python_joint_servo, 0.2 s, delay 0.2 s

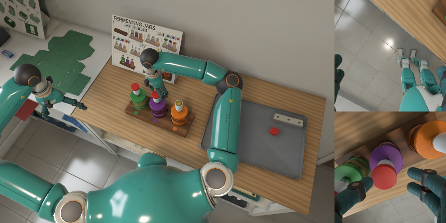R joints 105 50 -71 91 -75 97 34, 467 -97 232, 0 0 -100, -85 -52 0, 47, tips 0 -33 145, 12 32 146, -12 31 146. L joints 112 80 -69 102 -63 108 -38, 397 273 340, 0 0 -100, 0 -100 0, 126, tips 0 75 145, 12 -74 147, -12 -74 147. Torso joints 482. Base. Camera -80 -97 1088, 46 -3 -89, -19 -98 -7
right.servo_j([1.841, 0.868, -1.248, 1.593, -1.310, 1.692, 0.592])
right.gripper.move(0.047)
right.move_thumb(0.000, -0.033, 0.145)
right.move_index(0.012, 0.032, 0.146)
right.move_middle(-0.012, 0.031, 0.146)
left.servo_j([1.960, 1.399, -1.205, 1.776, -1.096, 1.889, -0.663])
left.gripper.move(0.126)
left.move_thumb(0.000, 0.075, 0.145)
left.move_index(0.012, -0.074, 0.147)
left.move_middle(-0.012, -0.074, 0.147)
torso.move(0.482)
base.move(0.000, 0.000, 0.000)

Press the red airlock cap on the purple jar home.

right.servo_j([1.825, 0.924, -1.239, 1.701, -1.299, 1.686, 0.641])
right.gripper.move(0.048)
left.servo_j([1.960, 1.399, -1.205, 1.775, -1.097, 1.889, -0.665])
